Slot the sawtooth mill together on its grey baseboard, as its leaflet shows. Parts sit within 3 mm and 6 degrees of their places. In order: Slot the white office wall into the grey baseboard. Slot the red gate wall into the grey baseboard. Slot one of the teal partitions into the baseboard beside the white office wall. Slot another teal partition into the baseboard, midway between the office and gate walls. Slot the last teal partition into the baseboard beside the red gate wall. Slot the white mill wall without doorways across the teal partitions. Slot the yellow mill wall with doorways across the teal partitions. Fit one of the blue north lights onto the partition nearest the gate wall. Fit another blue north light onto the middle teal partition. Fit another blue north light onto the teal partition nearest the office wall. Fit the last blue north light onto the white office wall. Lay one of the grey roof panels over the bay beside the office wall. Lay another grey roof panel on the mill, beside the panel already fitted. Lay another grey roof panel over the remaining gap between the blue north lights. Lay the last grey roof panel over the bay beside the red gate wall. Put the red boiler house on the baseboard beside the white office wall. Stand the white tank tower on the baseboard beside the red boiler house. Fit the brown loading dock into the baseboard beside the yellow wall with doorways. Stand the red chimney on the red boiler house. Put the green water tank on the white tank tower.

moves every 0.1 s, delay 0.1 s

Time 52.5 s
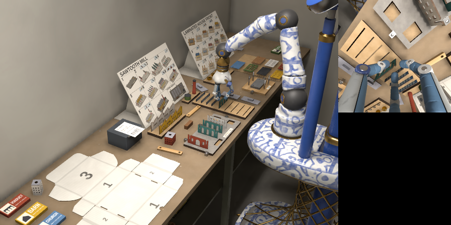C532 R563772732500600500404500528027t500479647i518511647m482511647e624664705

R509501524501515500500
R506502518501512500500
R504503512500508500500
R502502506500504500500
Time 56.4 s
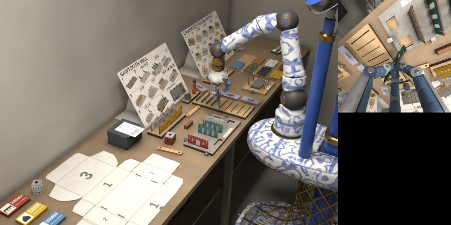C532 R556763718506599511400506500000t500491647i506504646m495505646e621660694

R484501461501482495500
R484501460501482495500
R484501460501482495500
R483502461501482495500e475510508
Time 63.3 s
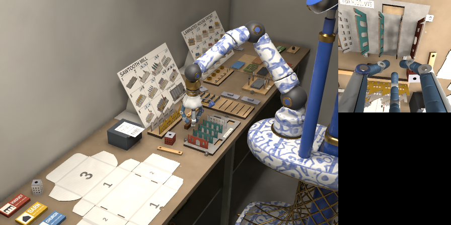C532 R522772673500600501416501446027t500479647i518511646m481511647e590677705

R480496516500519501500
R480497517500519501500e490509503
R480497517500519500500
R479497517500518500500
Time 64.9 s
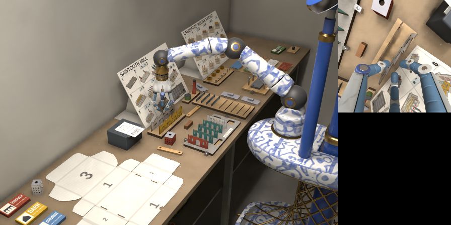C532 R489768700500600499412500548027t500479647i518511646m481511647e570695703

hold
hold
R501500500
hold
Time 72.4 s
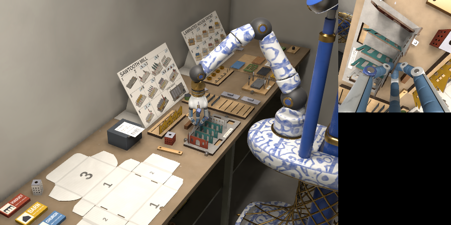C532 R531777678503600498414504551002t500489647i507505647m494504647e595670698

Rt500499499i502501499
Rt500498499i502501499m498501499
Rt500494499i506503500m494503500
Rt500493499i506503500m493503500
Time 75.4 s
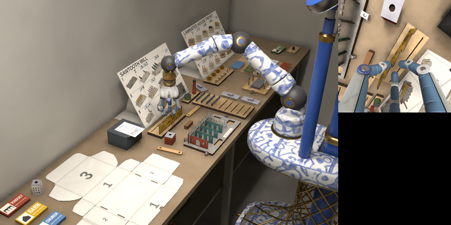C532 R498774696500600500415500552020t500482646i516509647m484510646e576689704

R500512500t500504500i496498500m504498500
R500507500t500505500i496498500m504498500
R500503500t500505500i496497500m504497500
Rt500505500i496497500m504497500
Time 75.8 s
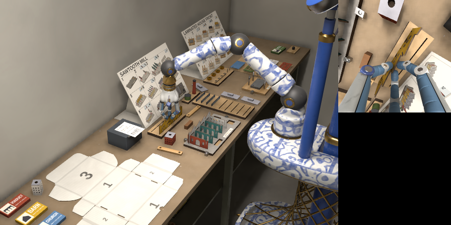C532 R498779696500600500415500552011t500487646i512507647m488507646e575691705

Rt500505500i496497500m504497500
Rt500499500i495497500m502499500
Ri494497499m499500499
Rt500503499i497498499m501499499
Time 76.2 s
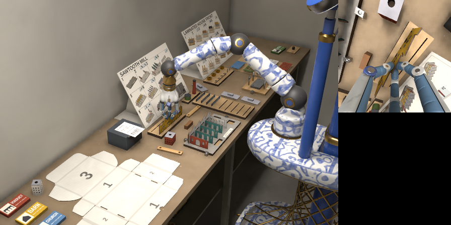C532 R498779696500600500415500552006t500489647i509506648m491506647e575691705

Rt500509497i493495495m507495496
Rt500514494i488492491m513492493
R500499500t500515492i485490488m516490490
R500494500
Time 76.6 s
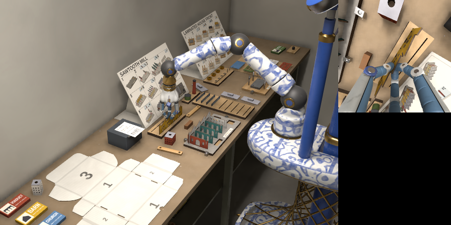C532 R498779696500600500415500552001t500491647i505505646m493505646e575691705

R500487500i486490490
R502480499
R505475497
R513470493
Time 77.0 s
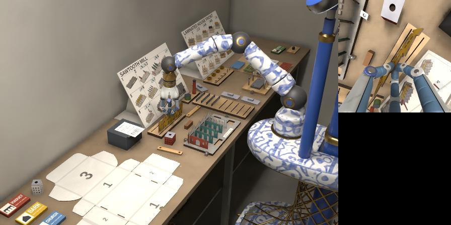C532 R498773696500600500415500552000t500491647i505505646m493505645e576689704

R524467487
R535471481e532469495
R541479477
R545487476
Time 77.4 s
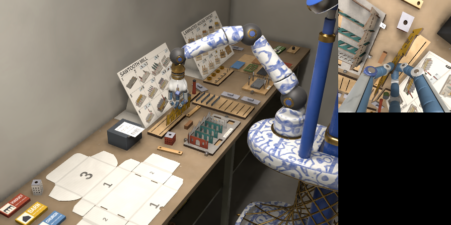C532 R509760689499600500415499552000t500491647i505505646m493505645e586678702

R547492474
R547495474t500514492i487490491m515491490
R547497474
R547500474
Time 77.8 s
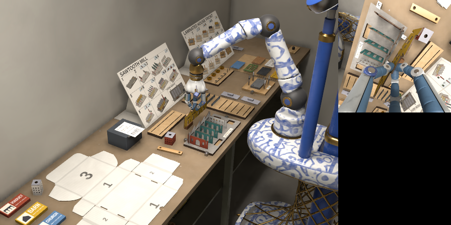C532 R529757678499600500415499552000t500491647i505505646m494505645e603666694

R545504474
R537510479499501499500
R528515485
R515516492499500499500
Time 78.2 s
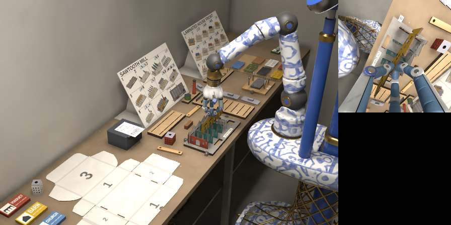C532 R546760669499600500415499553000t500491647i505505646m494505645e617658681

R505514497
R501508500
hold
R500500500
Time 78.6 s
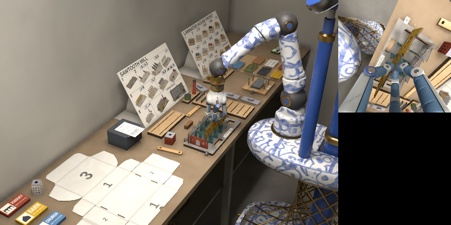C532 R549764667500600499415501552000t500491647i505505646m494505645e617658681

hold
hold
hold
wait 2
R500500500499499497500i488489491m514491491e494503510
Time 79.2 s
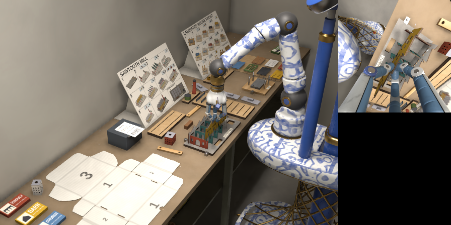C532 R549764667500600499415501552000t500491647i505505646m494505645e617658681

R499501499498499495500
R499504500498499497500
R500506499
R500508500
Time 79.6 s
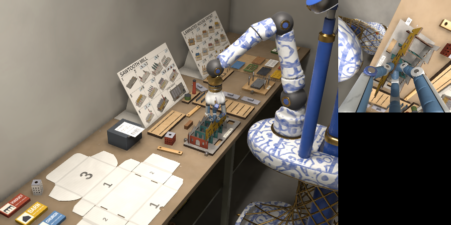C532 R549765667504600497414505551000t500491647i505505646m494505645e614660685

R500510500
R500509500
R501508500
R500508501
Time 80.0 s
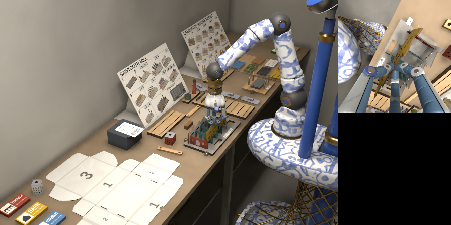C532 R549769667504600497414505551000t500491647i505505646m494505645e612661687

R500508501
R500508500
R500509500
R500510500
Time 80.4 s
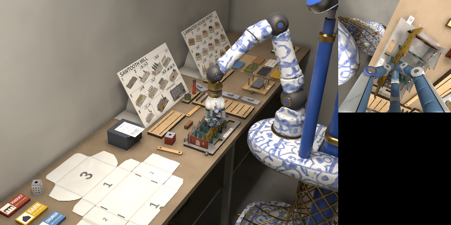C532 R549772667504600497414505551000t500491647i505505646m494505645e610662688

R500510500
R501509500
R501507501
hold
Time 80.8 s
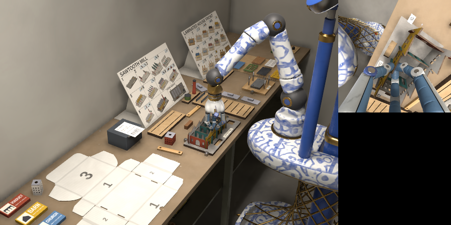C532 R549776667504600497414505551000t500491647i505505646m494505645e607663690

R500501500
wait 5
Rt500507496i494495496m507495496
R499500501t500501500i499500500m501500500
Rt500499500i501500500m499500500
Rt500499500i501501500m499501500
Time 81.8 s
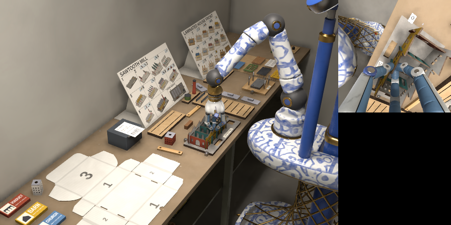C532 R549777667504600497414505551001t500490647i506505646m494505646e607663690

Rt500498499i502501499m498501499
Rt500498499i502501499m498501499
Rt500494499i506503500m494503500
Ri506502501m494502501
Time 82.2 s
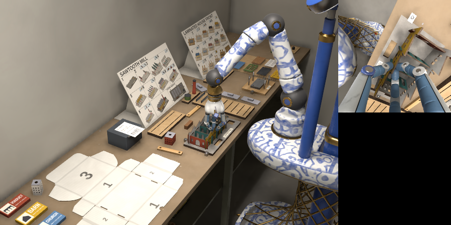C532 R549777667504600497414505551008t500487646i509507646m491507645e606663690

Rt500496500i506502501
hold
R500498500t500497500i504501500m496502501
R500491500t500496501i505502500m495502501
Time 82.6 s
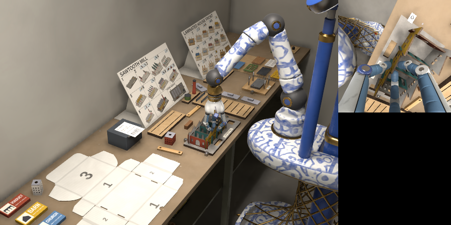C532 R549776667504600497414505551018t500482646i515509647m486509646e607663690

R500482501t500496500
R501477508m497501500
R502477516t500499500
R504483532
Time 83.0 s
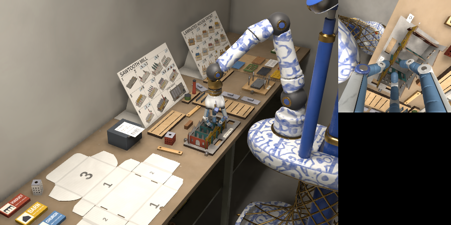C532 R549769669504600497414505551027t500479646i518511647m482510647e611661687

R506492545501500500500
R506499552e510500509
R506502554e506502515
R506505555501500501500e504503517
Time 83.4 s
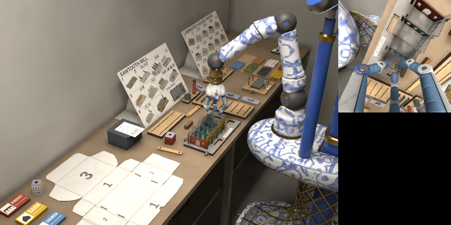C532 R551766689503600497414504551027t500478647i519511647m481510647e618659687

R506506554
R506506554
R506506553502501501500
R506506553
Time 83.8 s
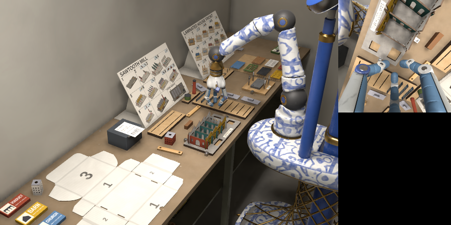C532 R553769712502600497414503551027t500478647i519511647m481510647e619661696

R505506553
R505508553501500501500
R505511553
R505514547502500501500e500514529
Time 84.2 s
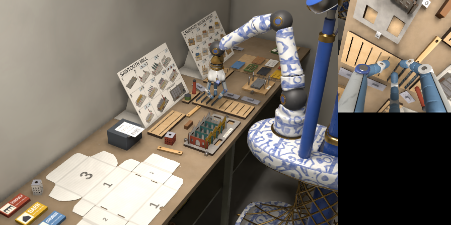C532 R556773737501600498414502552027t500478647i519511647m481510647e619667710

R504517538e500514526
R502517524
R501515513
R500509505
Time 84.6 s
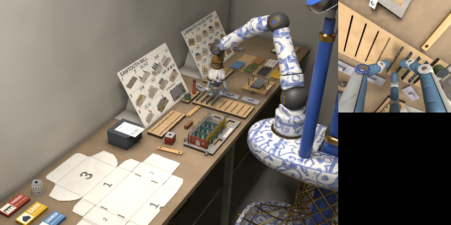C532 R557779749501600499414501552027t500478647i519511647m481510647e618671718

hold
hold
hold
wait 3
R500506500t500505500i495497500m504498500
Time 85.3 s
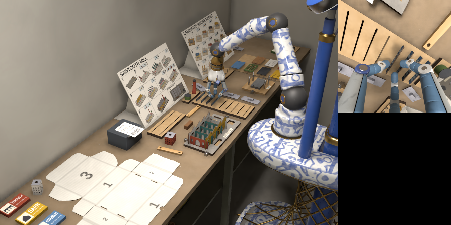C532 R557780750500600500414500552027t500478647i519511647m481510647e618672719

R500512500500500501500
R500515500t500505500m504498500
R501514500t500505500i495497500m505498500
R500510500t500505500i495497500m504498500
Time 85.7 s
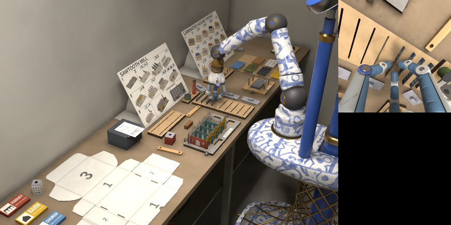C532 R557785750500600500414500552018t500484647i514508647m485509647e617674721

R500506500t500505500i495497500m504497500
R500503500t500505500i495497500m505497500
Rt500505500i495497500
Rt500500499i495497500m505497500
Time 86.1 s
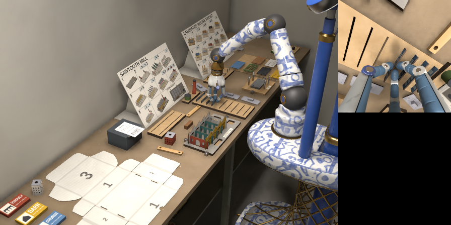C532 R557788750500600500414500552008t500488647i510506647m489506647e616675722

Rt500503498i496497497m503498498
Rt500508495i491494493m508495494
Rt500514493i487491490m512492491
Rt500515493i486490490m513491491
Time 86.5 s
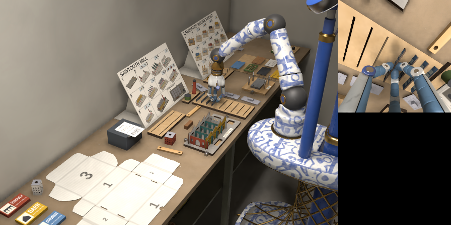C532 R557788750500600500414500552003t500489647i506505646m493505646e616675722

Rt500514493
R500498500
R500493500t500513493
R500488499500499500500i487489491
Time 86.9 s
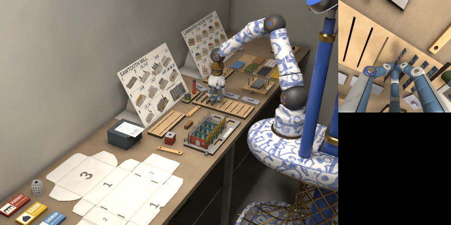C532 R557788750500600500414500552000t500491646i506505646m494505645e616675722

R499485494500496500500
R497484486500491500500
R494484476500486499500
R492484469500483499500i488489490m511490492
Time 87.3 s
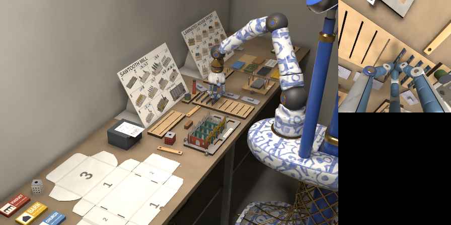C532 R557782747499600500411500546000t500491646i505504646m494505645e618672718

R490485465500482500500
R491486464500482500500e502492487
R491487463499481499500
R491488463499481499500
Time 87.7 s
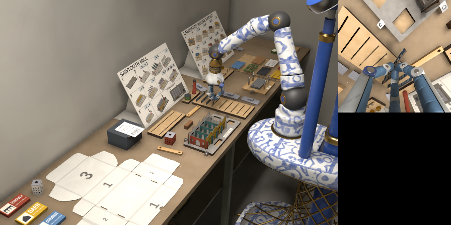C532 R553775732500600501402500521000t500491646i505504646m493504645e618667711

R490488463500481500500i489488491
R490489463500482500500
R490488463499482500500
R490489463499481499500
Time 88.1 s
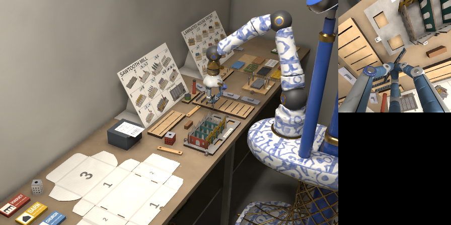C532 R549770716500600501400500493000t500491646i505504646m493504645e618665705

R491488463499481499500
R490488463499482500500m510490492
R490488463499482500500i486491490m514492491e495500496
R490489463500481500500e494502498
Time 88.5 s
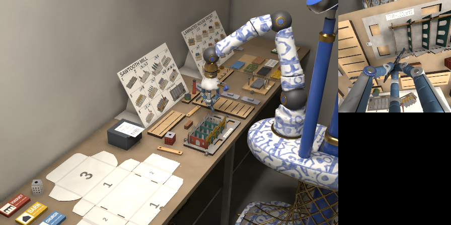C532 R545765700501600501406501466000t500490646i505504646m493504645e616663700

R490489463500481499500
R490489463499482499500
R490491463499482500500
R490493462499481500500
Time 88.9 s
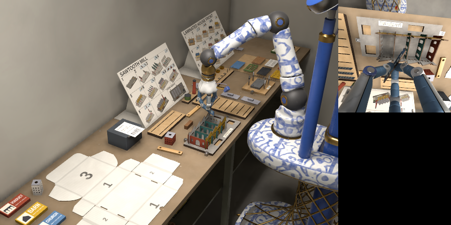C532 R541760684501600501419502442000t500491646i505505646m494505645e613664699

R491498462499481500500
R491504465499482500500
R493512473500485500500
R495517483500488500500
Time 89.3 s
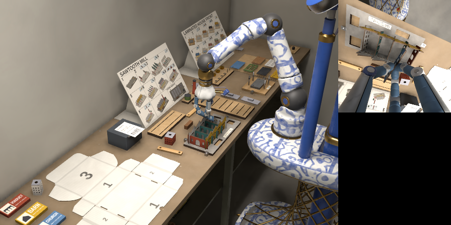C532 R537759668501600501438501422000t500491646i505505646m494505645e605666699

R498517493499492500500
R500513498
R500507500500499500500
hold
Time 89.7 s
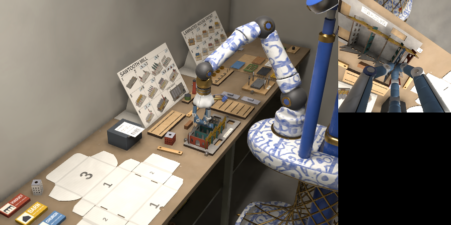C532 R535766664502600501448501414000t500491646i505505646m494505645e599669700

hold
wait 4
R499501500
R498503499501501500500
R498504499
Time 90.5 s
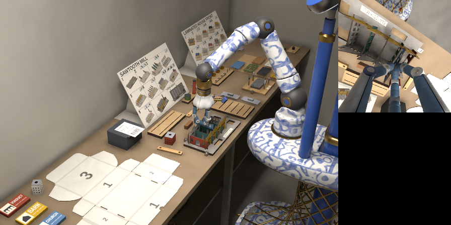C532 R535767664502600501448502414000t500491646i505505646m494505645e598670700

R499503499
R500504500
R501505501
R500505500
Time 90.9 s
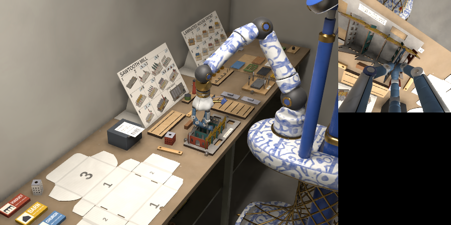C532 R535768663502600502448502415000t500491646i505505646m494505645e597670700

R500505500i487489490
R499504499
R500503499
R500502499i486491490
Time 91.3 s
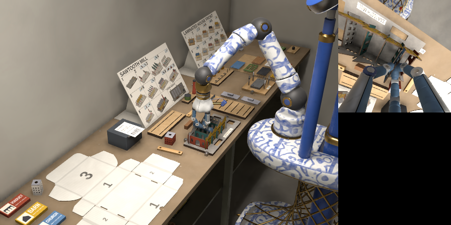C532 R535771663502600502448502415000t500491646i505504646m494505645e596671700

R500501500
hold
hold
R500502500
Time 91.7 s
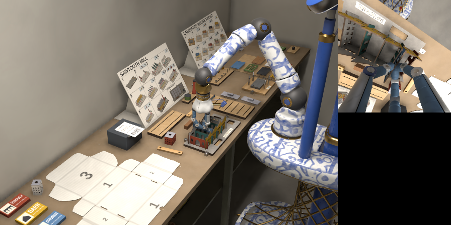C532 R535771663502600502448502415000t500491646i505504646m494505645e595671700

R500503500
R500504500
R500505500
R500506500
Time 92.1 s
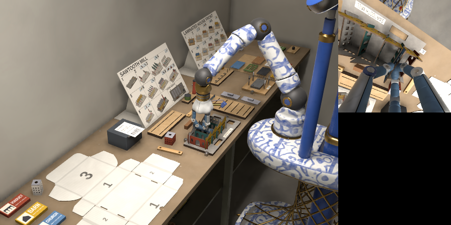C532 R535772663502600502448502415000t500491646i505504646m494505645e595672700

R500505500
R500505499
R500505499
hold
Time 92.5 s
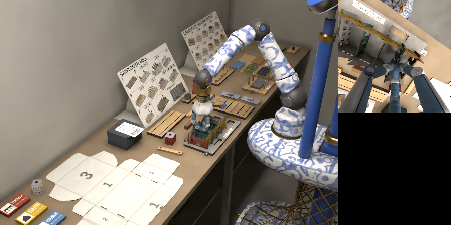C532 R535774663502600502448502415000t500491646i505504646m494505645e594672700

hold
hold
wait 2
R499501500t500507497i493495496m507495496
R499500500t500501500i499500500m501500500e497503504
